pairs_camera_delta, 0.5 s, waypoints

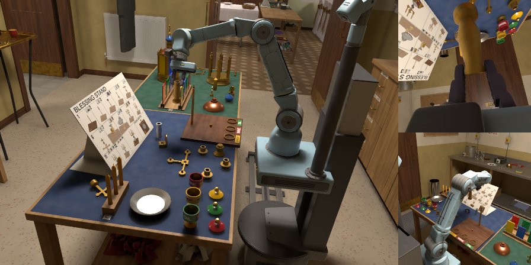R -103 -209 1287, -20 96 -18, 97 17 -18, 27. Base. Camera 731, 6 -88 -48

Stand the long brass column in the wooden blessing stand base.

position x=+68 y=-98 z=+110 rotation rx=+0.0 ry=-3.4 rz=-2.3 grip=-8 | base forward=+0 left=+0 turn_left=+0.0
